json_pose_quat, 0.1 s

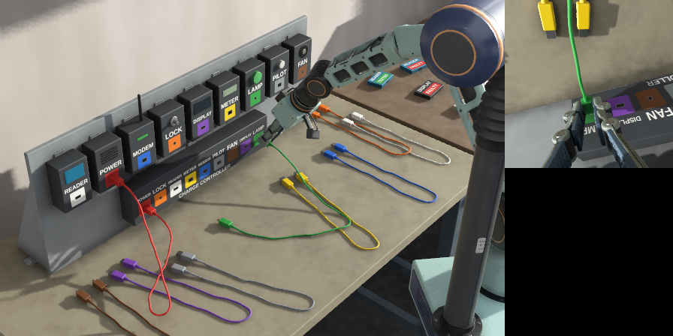R 636 378 93, 44 37 -82, -65 76 -1, 15. Base. Camera -1042 616 1209, 81 -10 -58, -12 -99 0
{"arm": {"position": [0.636, 0.378, 0.093], "rotation": [0.283, -0.332, 0.894, 0.100], "gripper": 0.015}, "base": [0.000, 0.000, 0.000]}

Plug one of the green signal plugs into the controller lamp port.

{"arm": {"position": [0.642, 0.382, 0.093], "rotation": [0.286, -0.331, 0.893, 0.102], "gripper": 0.000}}
